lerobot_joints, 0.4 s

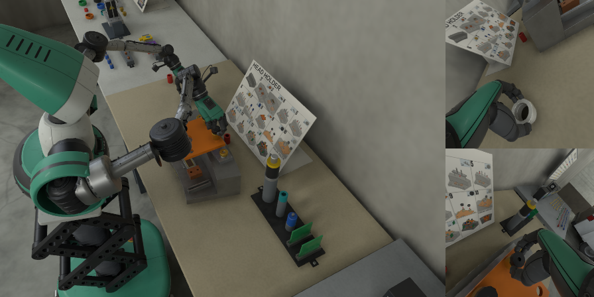R joints 111 -4 -100 72 78 -109 130, 514 52 223, 0 0 -100, 51 -86 0, 29, tips 16 25 124, 24 68 125, 6 70 125, -10 42 58, -22 41 53. L joints 93 77 -111 67 140 -54 -83, 484 501 36, 0 0 -100, -65 76 0, 50, tips 15 -15 124, 25 -79 125, 6 -80 125, -10 -43 56, -22 -42 51. Torso joints 241. Base. Camera 277 -881 1168, 18 65 -74, 96 -28 -1
{"right_j1.pos": 111.1, "right_j2.pos": -3.6, "right_j3.pos": -99.6, "right_j4.pos": 72.4, "right_j5.pos": 78.4, "right_j6.pos": -109.2, "right_j7.pos": 130.1, "right_grip.pos": 31, "right_thumb_x.pos": 15.8, "right_thumb_y.pos": 24.9, "right_thumb_z.pos": 124.2, "right_index_x.pos": 24.1, "right_index_y.pos": 68.5, "right_index_z.pos": 125.5, "right_middle_x.pos": 6.4, "right_middle_y.pos": 70.0, "right_middle_z.pos": 125.1, "right_ring_x.pos": -10.2, "right_ring_y.pos": 41.9, "right_ring_z.pos": 57.7, "right_little_x.pos": -21.7, "right_little_y.pos": 40.8, "right_little_z.pos": 52.6, "left_j1.pos": 92.6, "left_j2.pos": 77.1, "left_j3.pos": -111.0, "left_j4.pos": 67.1, "left_j5.pos": 140.5, "left_j6.pos": -53.9, "left_j7.pos": -82.9, "left_grip.pos": 52, "left_thumb_x.pos": 15.4, "left_thumb_y.pos": -15.0, "left_thumb_z.pos": 124.3, "left_index_x.pos": 24.5, "left_index_y.pos": -79.0, "left_index_z.pos": 125.4, "left_middle_x.pos": 5.9, "left_middle_y.pos": -80.2, "left_middle_z.pos": 125.0, "left_ring_x.pos": -9.8, "left_ring_y.pos": -43.5, "left_ring_z.pos": 55.6, "left_little_x.pos": -22.1, "left_little_y.pos": -41.7, "left_little_z.pos": 50.9, "t1.pos": 240.6, "forward.pos": 0.0, "left.pos": 0.0, "turn_left.pos": 0.0}

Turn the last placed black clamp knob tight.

{"right_j1.pos": 112.2, "right_j2.pos": 3.4, "right_j3.pos": -99.3, "right_j4.pos": 84.6, "right_j5.pos": 72.6, "right_j6.pos": -100.8, "right_j7.pos": 116.8, "right_grip.pos": 11, "right_thumb_x.pos": 17.2, "right_thumb_y.pos": 49.7, "right_thumb_z.pos": 116.9, "right_index_x.pos": 22.0, "right_index_y.pos": 54.7, "right_index_z.pos": 121.3, "right_middle_x.pos": 5.3, "right_middle_y.pos": 57.4, "right_middle_z.pos": 120.8, "right_ring_x.pos": -9.8, "right_ring_y.pos": 40.2, "right_ring_z.pos": 59.8, "right_little_x.pos": -20.7, "right_little_y.pos": 39.8, "right_little_z.pos": 55.6, "left_j1.pos": 92.5, "left_j2.pos": 77.1, "left_j3.pos": -111.0, "left_j4.pos": 67.0, "left_j5.pos": 140.6, "left_j6.pos": -53.9, "left_j7.pos": -83.1, "left_grip.pos": 36, "left_thumb_x.pos": 18.4, "left_thumb_y.pos": -50.9, "left_thumb_z.pos": 114.3, "left_index_x.pos": 22.2, "left_index_y.pos": -60.2, "left_index_z.pos": 122.3, "left_middle_x.pos": 6.3, "left_middle_y.pos": -62.2, "left_middle_z.pos": 120.0, "left_ring_x.pos": -9.9, "left_ring_y.pos": -43.7, "left_ring_z.pos": 55.4, "left_little_x.pos": -21.7, "left_little_y.pos": -41.7, "left_little_z.pos": 50.9, "t1.pos": 240.7, "forward.pos": 0.1, "left.pos": 0.0, "turn_left.pos": 0.0}
